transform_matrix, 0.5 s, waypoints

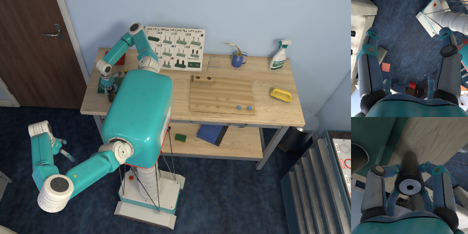R 336 -325 106, 0 0 -100, -1 100 0, 43, tips 0 -28 122, 27 0 123, 0 29 122, -29 0 122. L 292 307 392, 0 1 -100, 1 -100 -1, 126, tips 0 73 123, 73 0 123, 0 -73 123, -73 0 123. Base. Camera -323 746 1552, 11 -55 -83, -97 -23 3
right matrix: -1.000 -0.007 -0.001 0.336 -0.007 1.000 0.000 -0.325 0.001 0.000 -1.000 0.106; gripper: 0.043; thumb: 0.000 -0.028 0.122; index: 0.027 0.000 0.123; middle: 0.000 0.029 0.122; ring: -0.029 0.000 0.122
left matrix: 1.000 0.009 0.002 0.292 0.009 -1.000 0.008 0.307 0.002 -0.008 -1.000 0.392; gripper: 0.126; thumb: 0.000 0.073 0.123; index: 0.073 0.000 0.123; middle: 0.000 -0.073 0.123; ring: -0.073 0.000 0.123
base: 0.000 0.000 0.000

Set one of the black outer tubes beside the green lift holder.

right matrix: -1.000 -0.007 0.001 0.337 -0.007 1.000 0.000 -0.325 -0.001 0.000 -1.000 0.102; gripper: 0.030; index: 0.028 0.000 0.123
left matrix: 1.000 0.009 0.003 0.291 0.009 -1.000 0.008 0.307 0.003 -0.008 -1.000 0.393
